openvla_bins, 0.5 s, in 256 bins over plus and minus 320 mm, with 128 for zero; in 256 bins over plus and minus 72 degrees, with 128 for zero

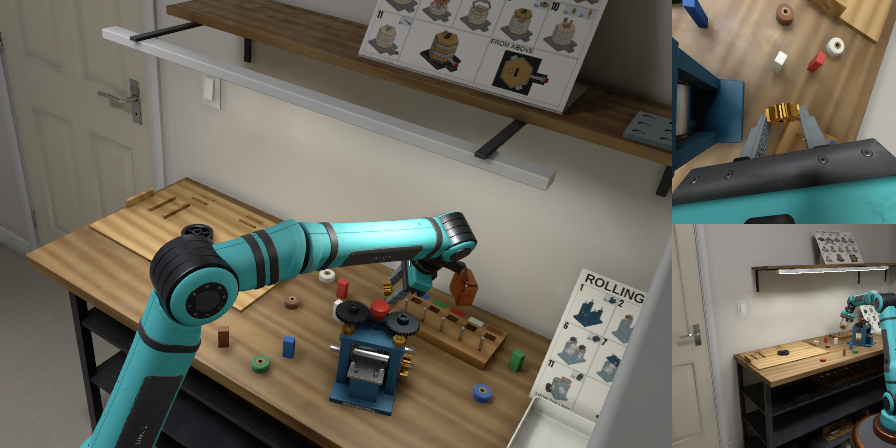R 129 152 1460, -49 56 66, 2 -76 65, 40. Base. Camera 1014, 9 -84 -53

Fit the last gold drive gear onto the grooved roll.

152 155 87 130 126 153 70 128 128 128
